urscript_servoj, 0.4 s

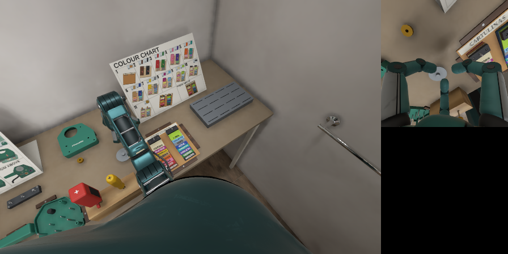R joints -44 31 92 8 -91 164, 431 341 80, -2 -11 -99, -48 -87 11, 33, tips 0 -26 135, 21 12 135, -21 12 135. Torso joints 702. Base. Head 9 57. Camera 99 11 723, 53 8 -84, 15 -99 0
servoj([-0.7597, 0.5426, 1.6125, 0.1432, -1.5806, 2.8584])
rq_move(198)
set_thumb([0.000, -0.026, 0.135])
set_index([0.021, 0.012, 0.135])
set_middle([-0.021, 0.012, 0.135])
set_torso([0.702])
set_base([0.000, 0.000, 0.0000])
set_head([0.1548, 1.0005])

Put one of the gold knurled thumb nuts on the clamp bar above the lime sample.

servoj([-0.8048, 0.7887, 1.0115, 0.0985, -1.2105, 2.8422])
rq_move(189)
set_thumb([0.000, -0.028, 0.137])
set_index([0.023, 0.013, 0.136])
set_middle([-0.023, 0.013, 0.137])
set_base([0.000, 0.000, 0.0003])
set_head([0.1520, 0.9998])
